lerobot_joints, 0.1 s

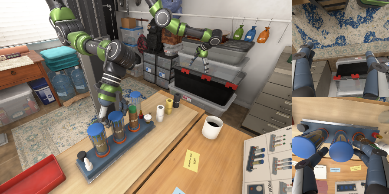R joints -15 26 66 -39 -85 -99, 639 -146 1016, 0 0 -100, -41 91 0, 61, tips 0 -40 145, 12 38 147, -12 38 146. L joints 41 33 46 -26 -110 -43, 442 594 970, 0 0 -100, -100 0 0, 126, tips 0 75 145, 12 -74 147, -12 -74 147. Torso joints 838. Base. Camera 1014 -248 1383, -68 44 -59, 55 84 -1
{"right_j1.pos": -14.5, "right_j2.pos": 26.3, "right_j3.pos": 65.9, "right_j4.pos": -39.2, "right_j5.pos": -85.0, "right_j6.pos": -98.8, "right_grip.pos": 48, "right_thumb_x.pos": 0.0, "right_thumb_y.pos": -39.6, "right_thumb_z.pos": 145.5, "right_index_x.pos": 11.5, "right_index_y.pos": 38.4, "right_index_z.pos": 146.6, "right_middle_x.pos": -11.5, "right_middle_y.pos": 38.3, "right_middle_z.pos": 146.3, "left_j1.pos": 40.8, "left_j2.pos": 33.5, "left_j3.pos": 46.1, "left_j4.pos": -26.5, "left_j5.pos": -109.9, "left_j6.pos": -43.1, "left_grip.pos": 100, "left_thumb_x.pos": 0.0, "left_thumb_y.pos": 75.2, "left_thumb_z.pos": 145.4, "left_index_x.pos": 11.5, "left_index_y.pos": -74.1, "left_index_z.pos": 146.5, "left_middle_x.pos": -11.5, "left_middle_y.pos": -74.1, "left_middle_z.pos": 146.5, "t1.pos": 837.7, "forward.pos": 0.0, "left.pos": 0.0, "turn_left.pos": 0.0}

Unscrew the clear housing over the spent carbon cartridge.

{"right_j1.pos": -14.3, "right_j2.pos": 33.4, "right_j3.pos": 54.2, "right_j4.pos": -37.8, "right_j5.pos": -100.5, "right_j6.pos": -72.8, "right_grip.pos": 48, "right_thumb_x.pos": 0.0, "right_thumb_y.pos": -39.3, "right_thumb_z.pos": 145.8, "right_index_x.pos": 11.5, "right_index_y.pos": 38.1, "right_index_z.pos": 146.9, "right_middle_x.pos": -11.5, "right_middle_y.pos": 38.0, "right_middle_z.pos": 146.3, "left_j1.pos": 40.8, "left_j2.pos": 33.4, "left_j3.pos": 46.3, "left_j4.pos": -26.5, "left_j5.pos": -110.0, "left_j6.pos": -43.2, "left_grip.pos": 100, "left_thumb_x.pos": 0.0, "left_thumb_y.pos": 75.2, "left_thumb_z.pos": 145.4, "left_index_x.pos": 11.5, "left_index_y.pos": -74.1, "left_index_z.pos": 146.5, "left_middle_x.pos": -11.5, "left_middle_y.pos": -74.1, "left_middle_z.pos": 146.5, "t1.pos": 837.7, "forward.pos": 0.1, "left.pos": 0.0, "turn_left.pos": 0.0}
